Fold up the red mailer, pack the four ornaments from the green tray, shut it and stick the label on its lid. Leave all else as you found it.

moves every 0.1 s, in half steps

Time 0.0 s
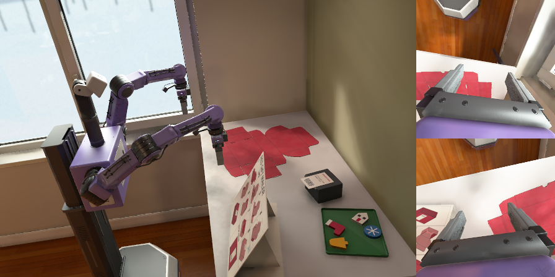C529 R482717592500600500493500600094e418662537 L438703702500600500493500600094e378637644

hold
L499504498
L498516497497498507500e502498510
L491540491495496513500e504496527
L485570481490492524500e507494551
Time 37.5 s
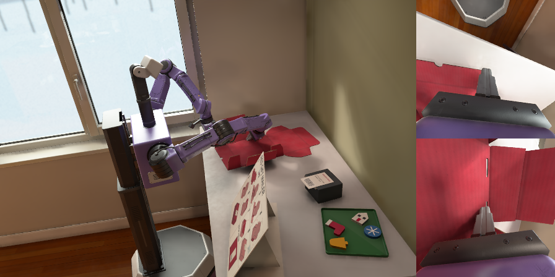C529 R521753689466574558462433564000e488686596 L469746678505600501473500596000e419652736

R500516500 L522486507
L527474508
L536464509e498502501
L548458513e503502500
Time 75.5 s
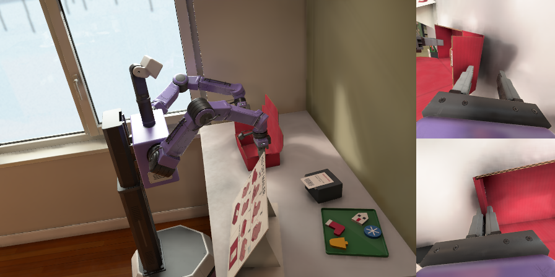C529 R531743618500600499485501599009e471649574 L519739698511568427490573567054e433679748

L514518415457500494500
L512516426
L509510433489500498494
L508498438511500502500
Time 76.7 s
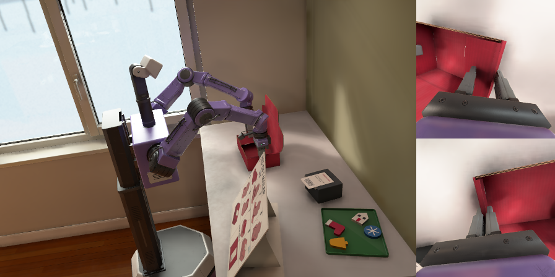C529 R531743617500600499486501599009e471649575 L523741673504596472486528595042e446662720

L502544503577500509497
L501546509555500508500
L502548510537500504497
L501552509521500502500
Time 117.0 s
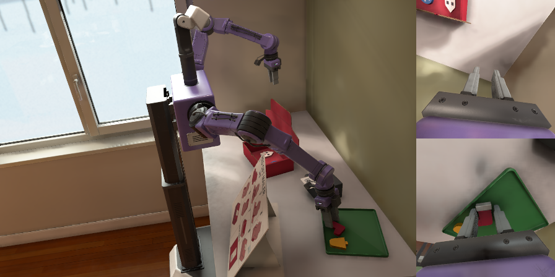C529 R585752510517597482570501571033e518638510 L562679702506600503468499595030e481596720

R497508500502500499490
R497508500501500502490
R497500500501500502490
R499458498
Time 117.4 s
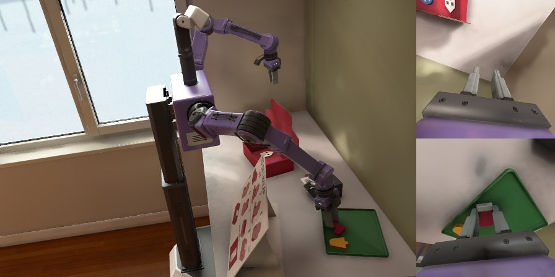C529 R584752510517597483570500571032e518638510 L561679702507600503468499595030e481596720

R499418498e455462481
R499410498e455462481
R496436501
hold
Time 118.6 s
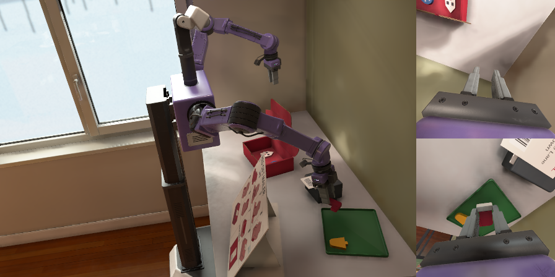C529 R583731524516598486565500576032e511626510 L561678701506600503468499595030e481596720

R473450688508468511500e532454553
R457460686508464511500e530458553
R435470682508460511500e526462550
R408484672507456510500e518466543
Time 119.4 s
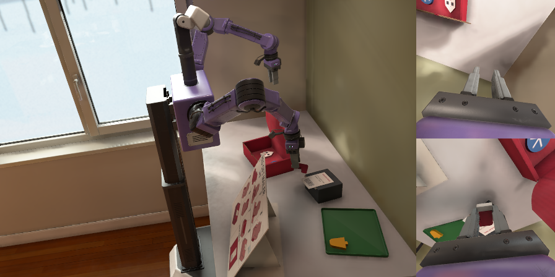C529 R561723575510599496528501596032e518615525 L561679701506600503468499595030e481596720

R388512661504450502500e550476602
R411512672502452496500e557480631
R428512683503454490500e556486653
R441514691504456488500e549494668
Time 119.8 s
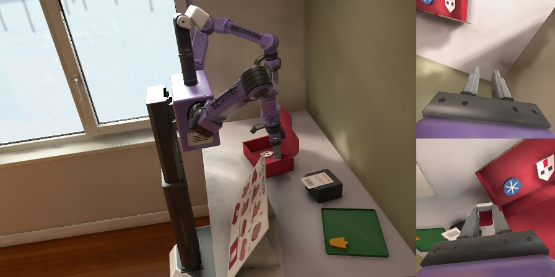C529 R547725599511599499504501600032e526611542 L561679701506600503468499595030e481596720

R447514696504458485500e538502676
R450514696504458485500e525512675
R452518693504460485500e513522669
R458542664505466487500e509538652
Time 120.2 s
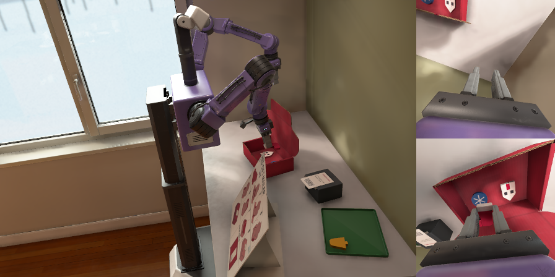C529 R540727627519598502482501598032e531611569 L561678702506600503468499595030e481596720

R468570625505474489500e509554635
R479596578e513564608
R487606541503490498500e515570585
R494602516e515568560
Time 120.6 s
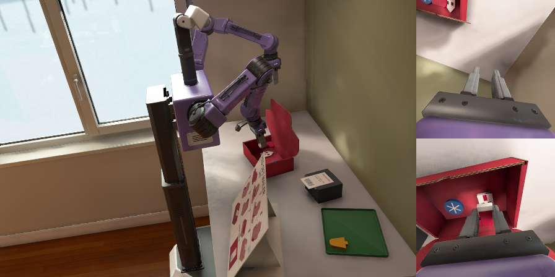C529 R536738643523597506472501596032e532620587 L561679702506600503468499595030e481596720

R496586505e520566535
R500560503e517550517
R498532501502500499513e512530506
R500514500
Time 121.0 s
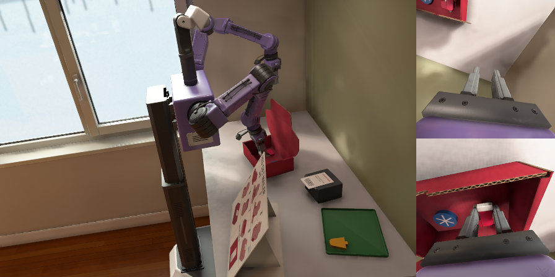C529 R535749644523597507471500596046e535628592 L561679702506600503468499595030e481596720

hold
hold
hold
hold
R500468500
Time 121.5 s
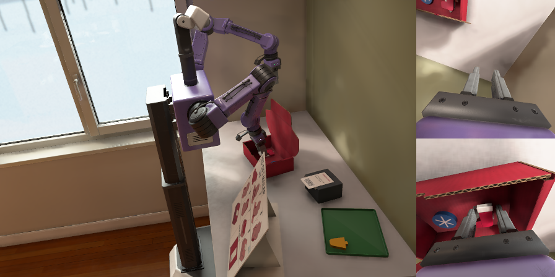C529 R535750644523597507471500596045e535629592 L561679702506600503468499595030e481596720

R500434500
R500386497e483426444
R502360486498502501500e478414420
R511374443499512506500e482420391
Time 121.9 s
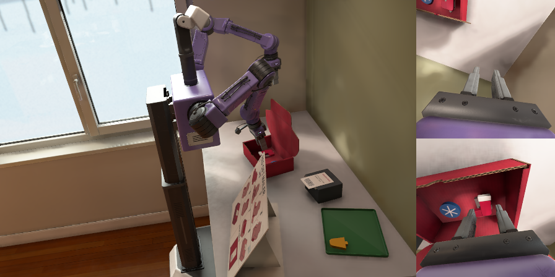C529 R536737644523597507471500596045e533620586 L561679702506600503468499595030e481596720

R523408393500524510500e486436365
R533448352498534514500e491458348
R538474327499538516500e487476336
R539488319498540518500e479490331
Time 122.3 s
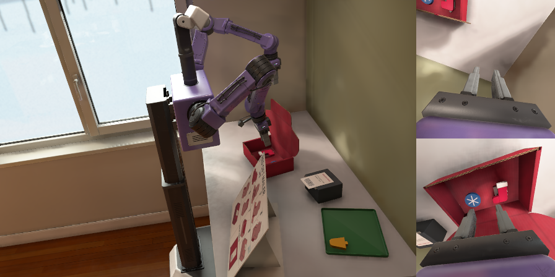C529 R540725626519598504484499599045e531612565 L561679702506600503468499595030e481596720

R538494314498542518500e467500328
R542496316497544517500e456510333
R551496318498546514500e445518341
R566496326497548510500e442522362
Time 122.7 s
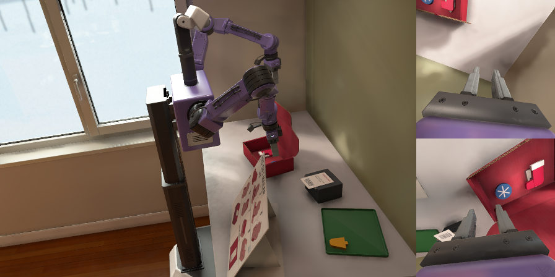C529 R547724599511599501506499600045e525612539 L561679702506600503468499595030e481596720

R587496334496550505500e447524386
R606496345497550500500e456524413
R618494351495552496500e468524437
R625496354495552493500e477524453
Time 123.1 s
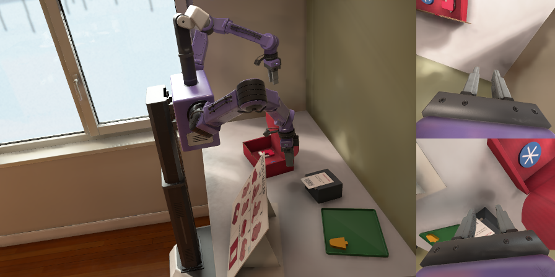C529 R561723576509600498531499595045e518616523 L561678701506600503468499595030e481596720

R620498350494552492506e484524463
R602504338494548492500e481530459
R579512327494542492511e474534452
R552522317493536493500e463538443
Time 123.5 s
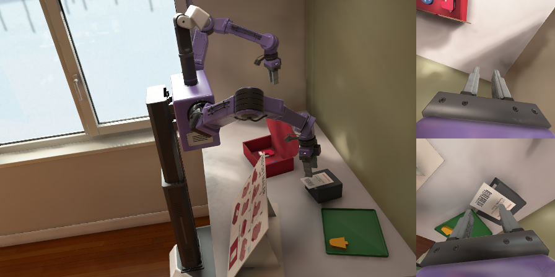C529 R577723553512599493553500585058e515620517 L561679702506600503468499595030e481596720

R531530310493530493508e456542441
R517536308493528493500e453546440
R509538308493526493507e454548444
R508538309493526493500e458550451
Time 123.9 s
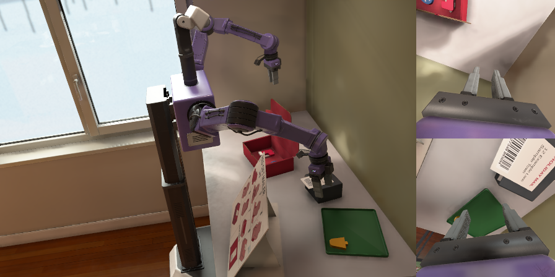C529 R581727525514598489565500576073e508627507 L561678701506600503468499595030e481596720

R508538309491526494507e466552458
R508538309491524494500e472556463
R506536317492524496500e482556471
R503528361e489542481
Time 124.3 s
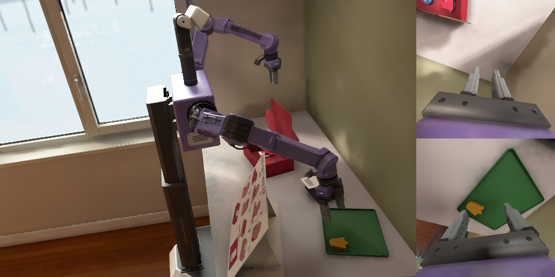C529 R583733498515598484574500567080e503635501 L561678701506600503468499595030e481596720

R500516412496512498500
R498508460
hold
hold
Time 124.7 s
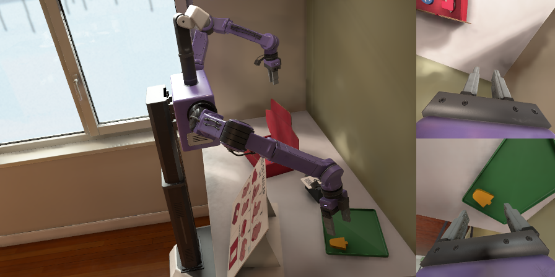C529 R583735487515597482578500563080e503638500 L561678701506600503468499595030e481596720

R499500498
R500504497499494498496
R507520495500462500500
R511538495500426500497
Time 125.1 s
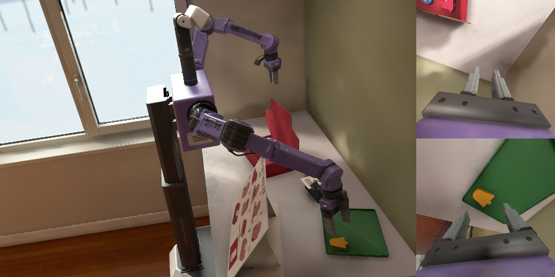C529 R583736487516597482575500566076e502639500 L561679701506600503468499595030e481596720

R517554493500396500500
R518564490500384500500
R515576490499400498500
R510582493499426498500
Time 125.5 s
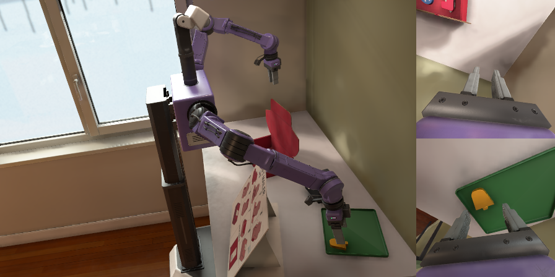C529 R586744486522597493531500595073e502647498 L561678701506600503468499595030e481596720

R505566497499456498500
R503540498499478498460
R503516500499490498460
R500504500499496498460
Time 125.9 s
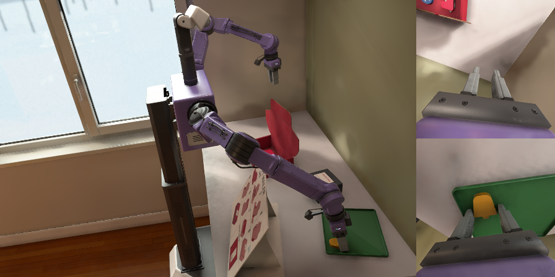C529 R586753485524597497513500599051e506650499 L562679702506600503468499595030e481596720

R498502501500498500490
R500494500500500500490
R499452498500500500490e467500484
R500412500
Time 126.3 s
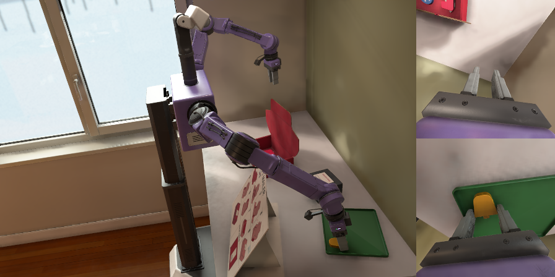C529 R586752485524597497512500599051e505650499 L561679701506600503468499595030e481596720

R500408500
hold
hold
hold
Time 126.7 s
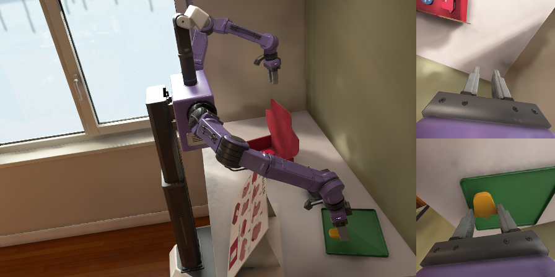C529 R586740485524597497512500599051e498650496 L561678702507600503468499595030e481596720

hold
hold
R498498501
hold
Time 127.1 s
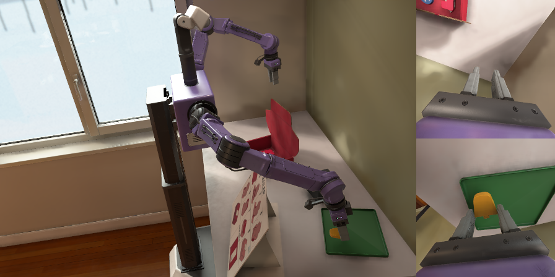C529 R586740485524597497512500599051e498650496 L561678701506600503468499595030e481596720

hold
hold
R496470537501502502500
R492442576502502503500
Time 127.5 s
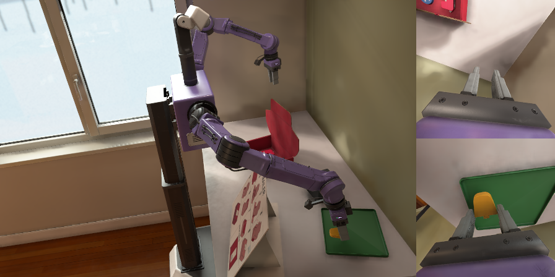C529 R586740486524597497512500599051e497651496 L562679701506600503468499595030e481596720

R488430626502504506500e465514488
R484438658500504507500e492490499
R483452678500506507500e520458511
R482462686501506509500e543428523
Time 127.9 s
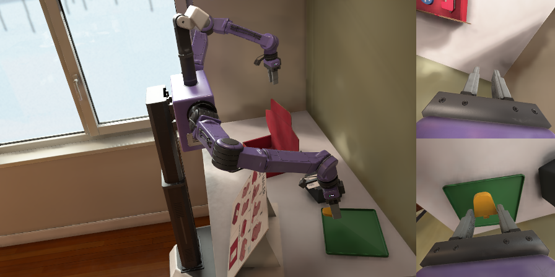C529 R584730506521598497514500599051e494650495 L561678701506600503468499595030e481596720

R479466690501506509500e560412536
R476470693502506510500e576406552
R473470695e582408565
R466472692504502509500e579416571
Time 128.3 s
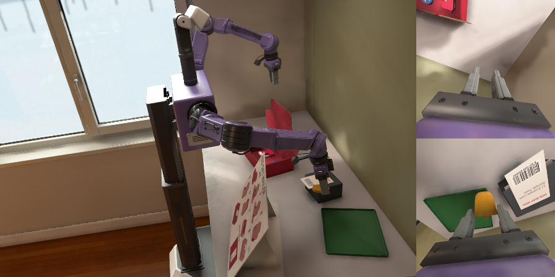C529 R582725534517598496517501598051e504637501 L561678701506600503468499595030e481596720

R446480687504496509500e568428569
R421488677502488510500e555440564
R396498666502480510500e542452556
R379504655502474510500e538458554
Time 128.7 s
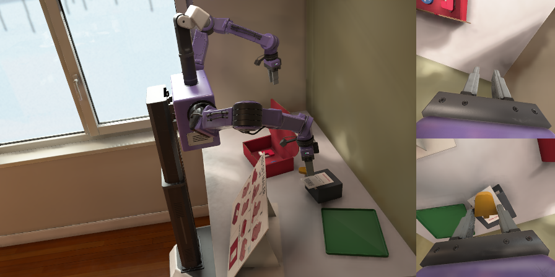C529 R573723561513599497514501599051e513627511 L562679702506600503468499595030e481596720

R370508650501472509500e540460560
R374510652502468506500e550462575
R398514662503466500500e567464602
R429516674504462492500e578472629
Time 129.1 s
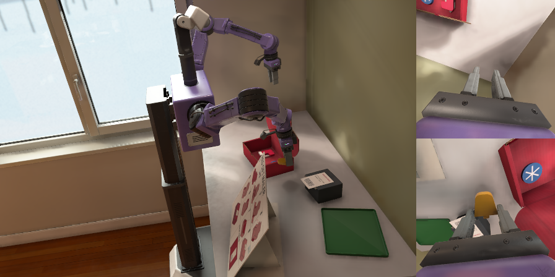C529 R555724583510599499499501600051e520620522 L561678701506600503468499595030e481596720

R462520686506458484500e584482651
R486526688507456478500e579498662
R497550663508462480500e573522649
R501578626506472484500e565546628
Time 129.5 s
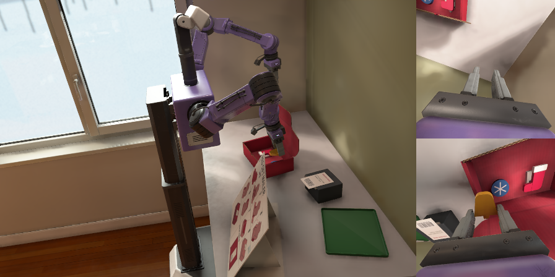C529 R551727610519598503478501598051e532618545 L561679702506600503468499595030e481596720

R499600579506482491500
R500610542
R498602518
R497588507
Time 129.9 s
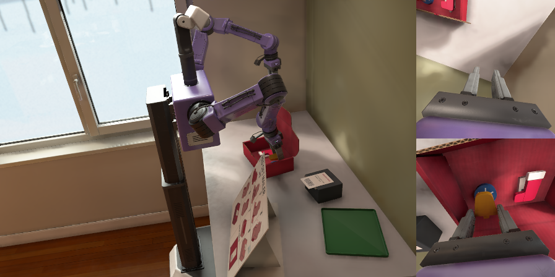C529 R551742619523597506471500596051e540628558 L561679702506600503468499595030e481596720

R497560502
R497534502502500499513
R498514501
hold
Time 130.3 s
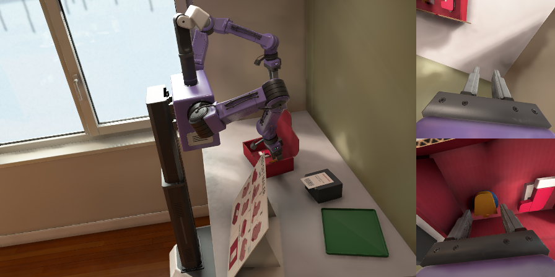C529 R551750619523597507471500596064e542633560 L561679702506600503468499595030e481596720

hold
R500496500
R500470500e492480489
R499434498e481456477 L499498498500500500503
